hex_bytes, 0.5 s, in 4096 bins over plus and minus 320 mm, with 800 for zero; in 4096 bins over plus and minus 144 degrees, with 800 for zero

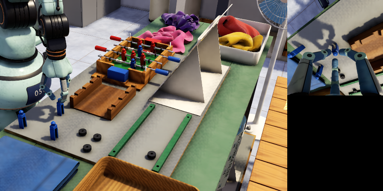R -246 639 1020, 0 100 0, 100 0 9, 24, tips 0 -20 146, 17 10 146, -17 10 146. Base. Camera 726, 3 52 85, 100 -6 0

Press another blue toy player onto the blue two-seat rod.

7FF800837800800800D7580080A8007F37FA8008087F97FE800800800
